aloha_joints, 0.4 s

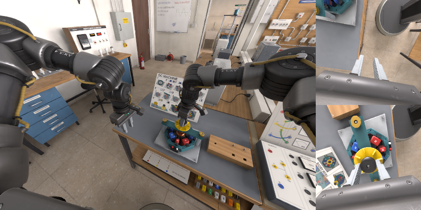R joints 109 3 -114 85 -68 20 102, 552 -50 171, 2 1 -100, -94 34 -1, 42. L joints 121 33 -114 129 -69 16 -105, 419 221 217, 0 0 -100, -94 34 0, 29. Torso joints 726. Base. Camera 132 17 631, 75 15 -64, 19 -98 0
[2.114, 0.568, -1.995, 2.259, -1.200, 0.277, -1.839, 0.26, 1.894, 0.057, -1.990, 1.483, -1.191, 0.342, 1.774, 0.38, 0.726, 0.000, 0.000, 0.000]

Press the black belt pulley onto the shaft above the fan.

[2.117, 0.569, -1.994, 2.263, -1.200, 0.279, -1.835, 0.26, 1.903, 0.058, -1.982, 1.489, -1.202, 0.351, 1.778, 0.29, 0.725, 0.000, 0.000, 0.000]
